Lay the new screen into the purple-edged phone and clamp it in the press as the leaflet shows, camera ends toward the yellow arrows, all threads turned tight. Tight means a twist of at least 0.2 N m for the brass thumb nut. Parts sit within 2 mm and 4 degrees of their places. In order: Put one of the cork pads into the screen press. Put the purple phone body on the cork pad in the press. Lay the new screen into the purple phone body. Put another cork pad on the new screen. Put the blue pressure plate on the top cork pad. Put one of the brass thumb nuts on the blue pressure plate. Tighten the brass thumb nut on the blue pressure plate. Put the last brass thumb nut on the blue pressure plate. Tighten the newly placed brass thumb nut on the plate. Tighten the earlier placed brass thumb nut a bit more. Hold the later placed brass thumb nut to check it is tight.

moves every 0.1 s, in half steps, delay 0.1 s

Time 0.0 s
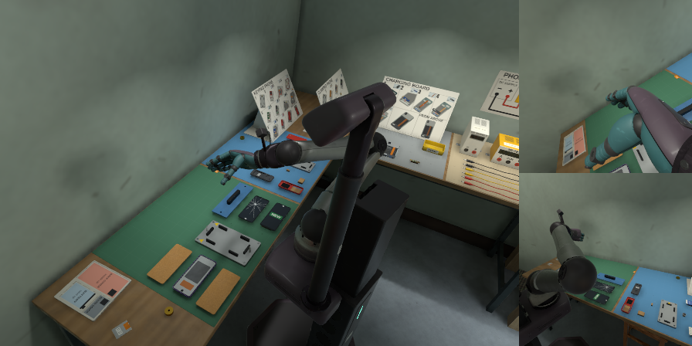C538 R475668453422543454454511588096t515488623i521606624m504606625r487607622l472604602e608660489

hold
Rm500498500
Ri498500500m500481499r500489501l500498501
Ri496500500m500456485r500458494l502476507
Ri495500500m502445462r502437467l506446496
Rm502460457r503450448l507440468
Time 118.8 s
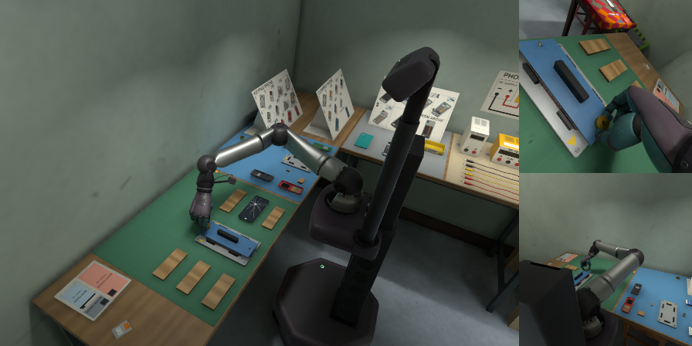C538 R461745467501600502467502405009t515530624i516564625m507543571r490540563l479539557e536680548

R504496500498604504500t502517495m500500497r500500497l500500498
R503496498498592504500m500500497r500500497l500500498
R502496499497580502500
R502496499497570502500m500500497r500501498l500501498e511374387
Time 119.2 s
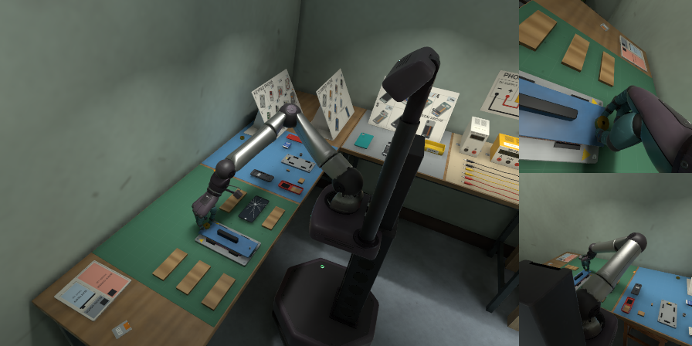C538 R461745467500600502420501440009t514530624i516564625m507543567r490540559l479539554e541654537

R502496499498564501500
R502496499499562503500
R502496499501566502500m500501498r499501498l500501499e501438398
R502494499501576502500
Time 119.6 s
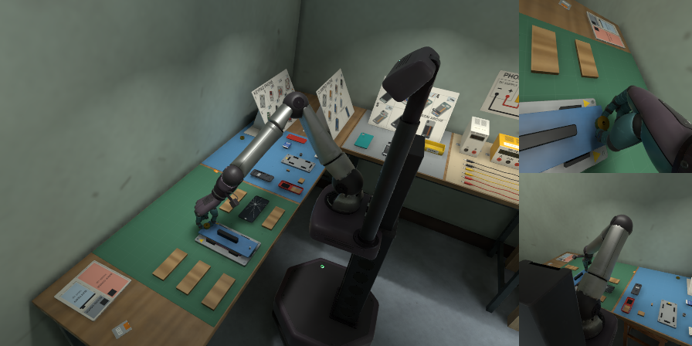C538 R461745467500600501404501473009t514530624i516564625m507544564r490541558l479540552e542639519

R500496500501594502500
R500496500501612502500t504517495r500502499l500501499
R500496500501622502500e459508417
R500496500501624502500
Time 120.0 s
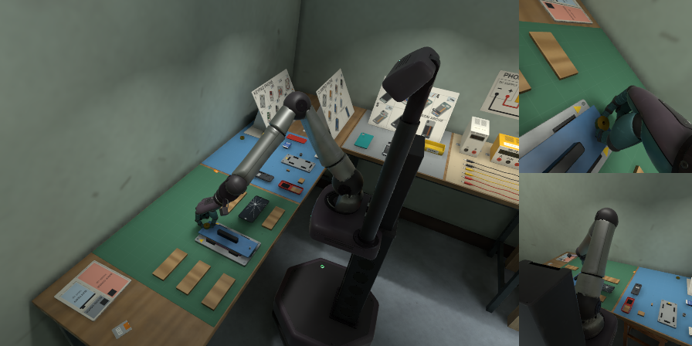C538 R461745467501600500403501526010t514529624i516564625m507544563r490542556l478542551e539636505

R502496499501622502500i501485496m500501500
R502496499503620501500e445544433
R502496499503620501500
R503496501502622499500
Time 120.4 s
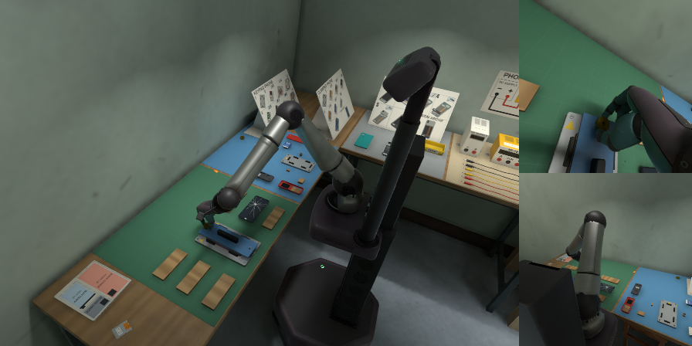C538 R461745467500600499441500581011t514529624i515564625m507545563r490543556l478542551e531642494

R503496501502628499500t505518494e439570447
R503496501502634499500
R503496501502640499500
R504496500501636497500e453574451
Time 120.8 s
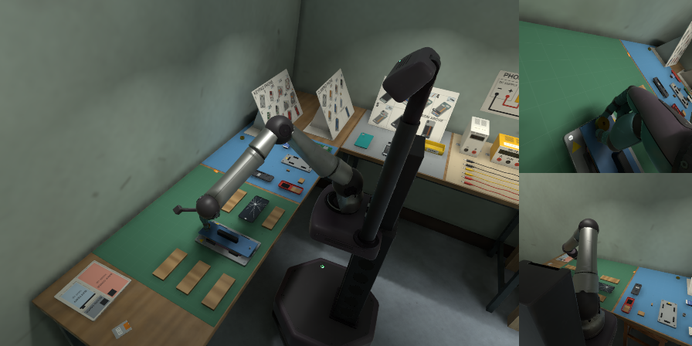C538 R461745467499600500510500599010t514529624i515564625m507545563r490543556l478542551e522652486

R504496500501600497500
hold
R503496501499522498500
R503496501
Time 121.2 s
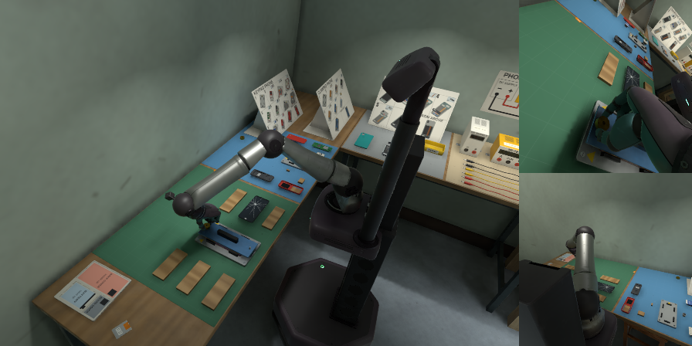C538 R461745467499600501558499582010t514530624i515565626m507545563r490543556l478542551e518658482

hold
hold
Rt502508498i501492498e501498490
R503496501499498498500t500499500i500499500
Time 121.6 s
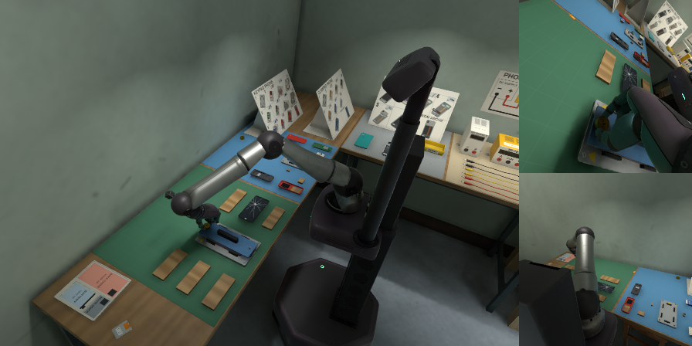C538 R461745467499600501560500580010t515530624i515565626m507545563r490543556l478542551e518659481

Rt500498500i500502500e506494483
R503496501499490498500t500496500i500504500
R503498501499454498500t500495500i500506500m500500502r500499502l500499501
R504500500499414498500t501495500i500504500m500498506r500497503l501498505
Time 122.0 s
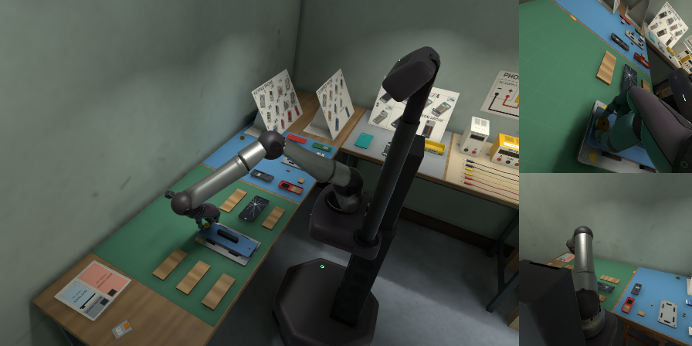C538 R461744467500600501557500582016t514526624i515568626m507545563r490543556l478542551e520656479

R504500500500386500500t501497500m500498507r500498506l500499503
R504498500500374500500m500499507r500499504l501499505
R504498500500374500500m499500505l501499504e555430531
R504498500502380499500m499500502r500500502
